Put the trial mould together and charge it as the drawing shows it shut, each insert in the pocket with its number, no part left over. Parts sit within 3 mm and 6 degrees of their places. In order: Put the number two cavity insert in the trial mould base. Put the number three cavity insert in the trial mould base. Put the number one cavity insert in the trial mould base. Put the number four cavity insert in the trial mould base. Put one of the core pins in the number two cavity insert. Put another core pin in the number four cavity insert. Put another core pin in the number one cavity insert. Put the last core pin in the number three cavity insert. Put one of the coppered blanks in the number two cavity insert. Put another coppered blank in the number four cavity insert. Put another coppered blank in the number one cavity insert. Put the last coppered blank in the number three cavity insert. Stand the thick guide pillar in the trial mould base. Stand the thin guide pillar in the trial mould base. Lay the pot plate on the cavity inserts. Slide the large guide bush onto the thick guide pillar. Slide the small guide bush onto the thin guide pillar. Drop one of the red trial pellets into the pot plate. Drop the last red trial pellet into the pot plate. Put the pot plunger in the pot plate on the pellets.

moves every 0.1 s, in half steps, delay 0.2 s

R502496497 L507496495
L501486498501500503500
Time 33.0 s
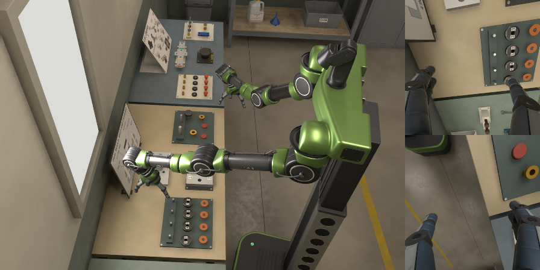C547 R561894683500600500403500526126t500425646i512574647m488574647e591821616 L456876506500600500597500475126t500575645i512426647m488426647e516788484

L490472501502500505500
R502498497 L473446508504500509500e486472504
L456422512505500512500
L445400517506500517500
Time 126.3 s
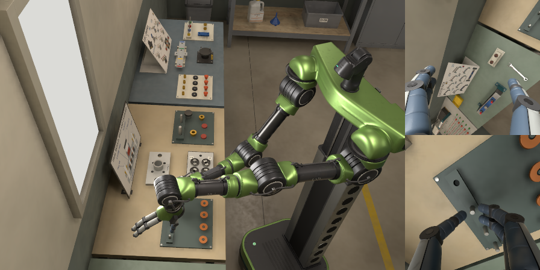C547 R479911508500600500589500455020t500481646i512518647m488518646e569848545 L471803416453587486581549532126t500575645i512426647m488426647e566758443

R502520501
R503514502
hold
hold
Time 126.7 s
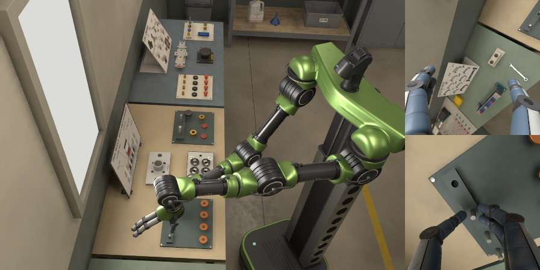C547 R479916509500600500589500455020t500481646i512518647m488518646e569848545 L471803416453587486581549532126t500575645i512426647m488426647e566758443

hold
R502498501
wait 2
Rt500506500m500497501
hold
Rt500506500m500496501
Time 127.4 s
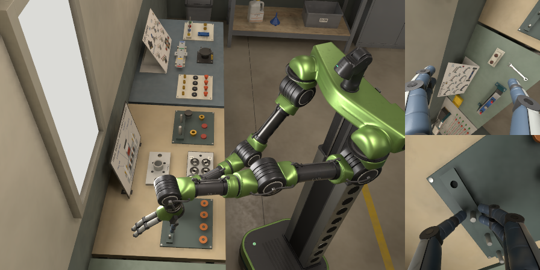C547 R479917509500600500589500455020t500481646i512518647m488518646e569848545 L471803416453587486581549532126t500575645i512426647m488426647e566758443

Rt500505499m500496500
Rm500495500
Rt500502500m500495499
Rm500495499
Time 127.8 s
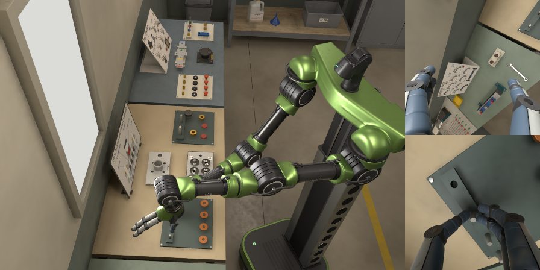C547 R479917509500600500589500455011t500488646i512518647m488514648e569848545 L471803416453587486581549532126t500575645i512426647m488426647e566758443

Rm500494499
Rt500502500
Rt500504499m500493498
Rt500505498m500492497
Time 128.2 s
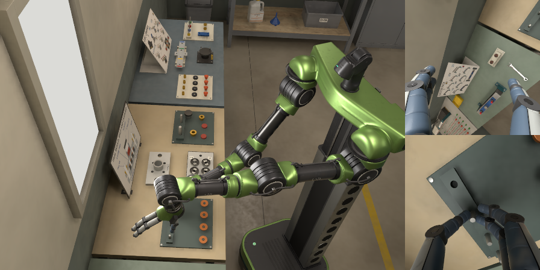C547 R479917509500600500589500455010t500488646i512518647m488511648e569848545 L471803416453587486581549532126t500575645i512426647m488426647e566758443

Rt500506497
hold
hold
R502476501
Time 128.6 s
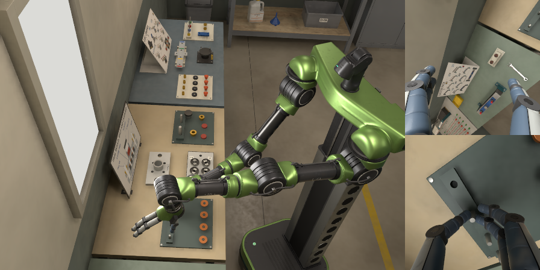C547 R479917509500600500589500455008t500489646i512518647m488511648e569848545 L471803416453587486581549532126t500575645i512426647m488426647e566758443

R503456502
R508446514
R519450531
R533458560
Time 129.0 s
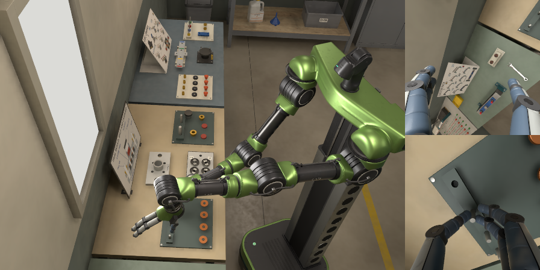C547 R479914509500600500589500455008t500489645i512518647m488511648e569848545 L471803416453587486581549532126t500575645i512426647m488426647e566758443

R547466584
R558472601
R563478609
R563482612
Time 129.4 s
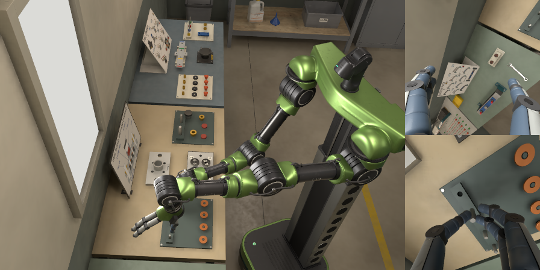C547 R485906519500600500589500455008t500490645i512518647m488511648e579855554 L471803416453587486581549532126t500575645i512426647m488426647e566757443

R562486613
R562490613
R562494613
R562496613
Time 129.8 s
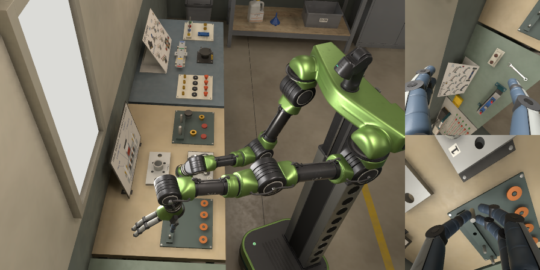C547 R495903538500600500589500455008t500490645i512518647m488511648e592862564 L471803416453587486581549532126t500575645i512426647m488426647e566758443

R562498613
R562502613
R563504612
R563508612
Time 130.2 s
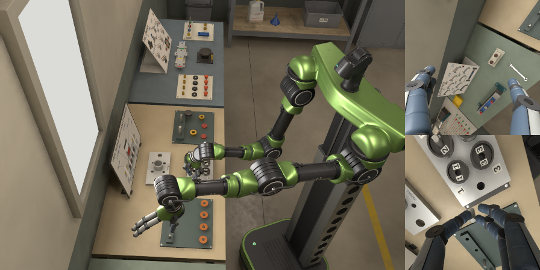C547 R504903555500600500589500455008t500490645i512518647m488511648e602864569 L471803416453587486581549532126t500575645i512426647m488426647e566758443

R562508611
R560510605
R554510595
R543514575
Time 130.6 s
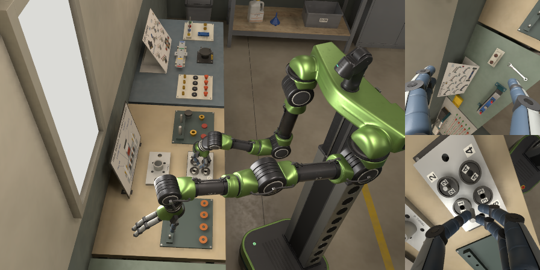C547 R515904576500600499589500455008t500490645i512518647m488511648e617865573 L471803417453587486581549532126t500575645i512426647m488426647e566758443

R531516552
R517516528
R509514512
hold
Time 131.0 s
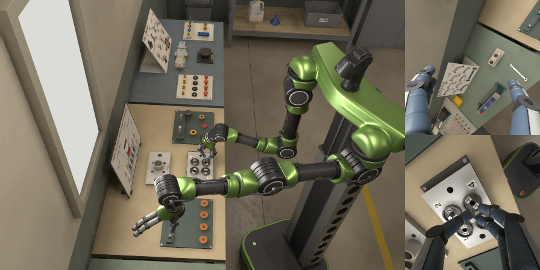C547 R522907588500600500589500455008t500490645i512518647m488511648e623865573 L471803417453587486581549532126t500575645i512426647m488426647e566758443

hold
R503500499
hold
hold
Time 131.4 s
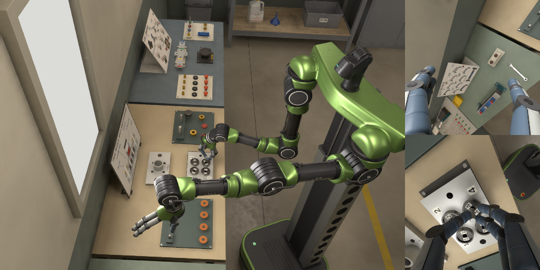C547 R522908589500600500589500455008t500490645i512518647m488511648e623865572 L471803417453587486581549532126t500575645i512426647m488426647e566758443

hold
hold
R501498498
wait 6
R502502501496500500500
R501504503488500498500
R500508504486500497500
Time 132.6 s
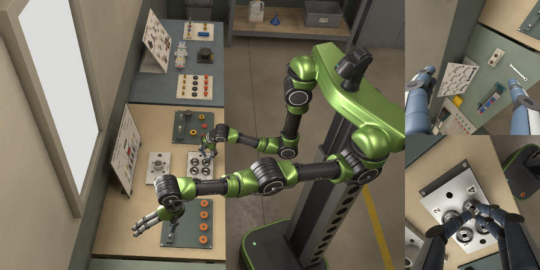C547 R522908589500600499589500455008t500490645i512518647m488511648e623865572 L471803417453587486581549532126t500575645i512426647m488426647e566758443

R501508503
R502508501
R503506499
R503504499
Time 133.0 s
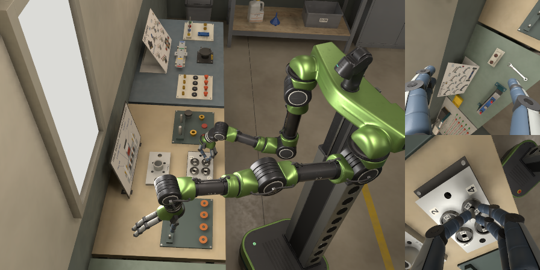C547 R522910589502600493589495455008t500490645i512518647m488511648e622865572 L471803417453587486581549532126t500575645i512426647m488426647e566758443

R503504499
R502506501
R502510501
R502512501
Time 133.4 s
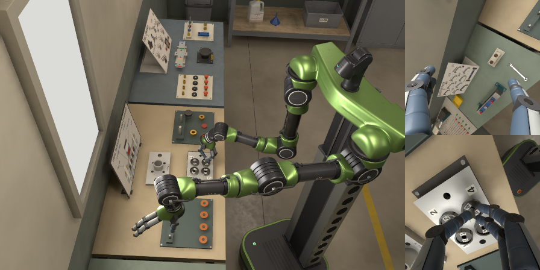C547 R522911589502600493589495455008t500490645i512518647m488511648e622865572 L471803416453587486581549532126t500575645i512426647m488426647e566758443

R503512499
R503512499
R503510499
R502508501
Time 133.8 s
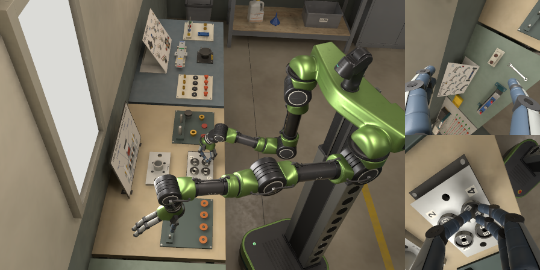C547 R522913589502600493589495455008t500490645i512518647m488511648e622865572 L471803417453587486581549532126t500575645i512426647m488426647e566758443

R502504501
hold
hold
Rt500499500m500498499
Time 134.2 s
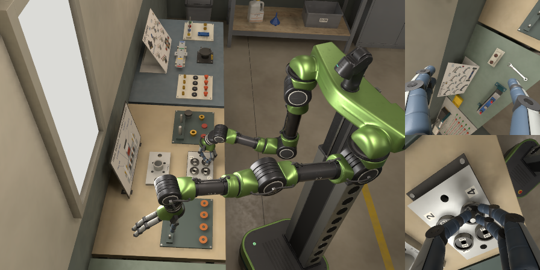C547 R522915589502600493589495455008t500490645i512518647m488511648e622865572 L471803417453587486581549532126t500575645i512426647m488426647e566758443

Rt500499500m500499500
Ri500501500m500501500
Rt500499500i500503500m500502500
Rt500498500i500504500m500503500
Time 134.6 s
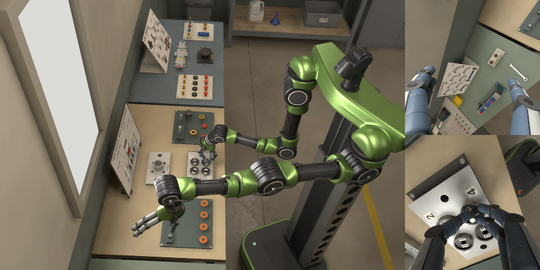C547 R522915589502600493589495455010t500488646i512518647m488512648e622865572 L471803417453587486581549532126t500575645i512426647m488426647e566758443

Rt500496500i500505500m500504500
Rt500494500i500502500m500506499
Ri500499500
Rt500496500i500496500m500503499
